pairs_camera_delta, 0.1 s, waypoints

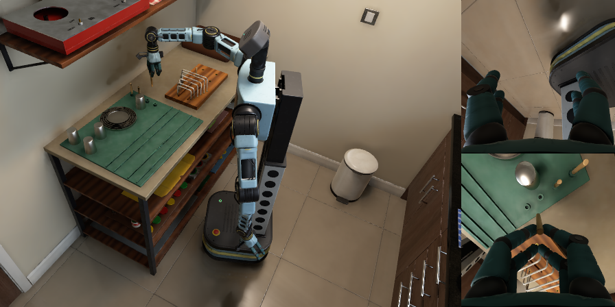R -420 -443 1908, -7 76 65, -47 -60 65, 4, tips 18 -8 131, 19 13 131, -19 5 130, -19 -6 130. L 114 502 1831, 22 66 72, -66 -44 61, 112, tips 19 66 131, 19 -66 131, -19 -66 131, -19 66 131. Base. Camera 2128, 10 -69 -72

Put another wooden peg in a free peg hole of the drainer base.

R: position x=+89 y=-46 z=+46 rotation rx=-9.3 ry=+1.5 rz=+1.3 grip=-4 thumb thumb_x=+0 thumb_y=+12 thumb_z=-5 index index_x=+0 index_y=-21 index_z=-10 middle middle_x=+0 middle_y=-16 middle_z=-9 ring ring_x=+0 ring_y=+16 ring_z=-9 | L: position x=+0 y=+0 z=+0 rotation rx=+0.5 ry=-0.1 rz=+0.3 | base forward=+0 left=-1 turn_left=+0.0
